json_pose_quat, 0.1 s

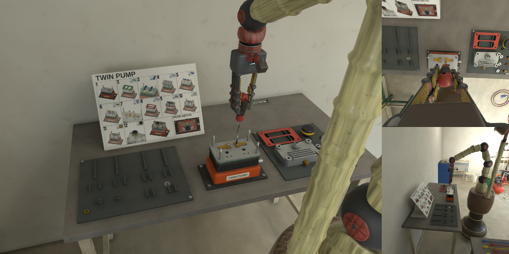R 500 133 1086, 2 1 -100, 19 -98 0, 32. Base. Camera -275 417 1582, 80 -12 -59, -15 -99 0
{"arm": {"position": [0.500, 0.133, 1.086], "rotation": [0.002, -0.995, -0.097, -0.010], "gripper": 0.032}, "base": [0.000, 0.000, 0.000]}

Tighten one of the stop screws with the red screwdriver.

{"arm": {"position": [0.500, 0.129, 1.087], "rotation": [-0.004, -0.938, -0.347, -0.005], "gripper": 0.022}}
